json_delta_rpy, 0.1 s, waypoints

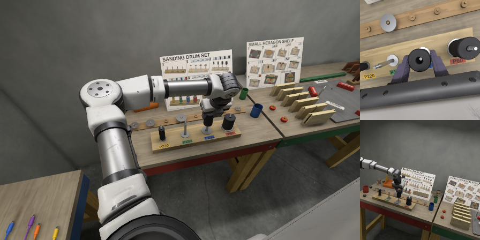R 658 -357 140, 37 -6 -92, -17 -98 0, 42. Base. Head -24 46. Camera 244 -32 629, 64 -28 -71, -40 -92 0

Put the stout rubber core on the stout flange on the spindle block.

{"arm": {"position": {"x": 0.2, "y": 0.0, "z": -49.7}, "rotation": {"roll": 0.2, "pitch": -0.2, "yaw": -0.3}, "grip": 0.35}}
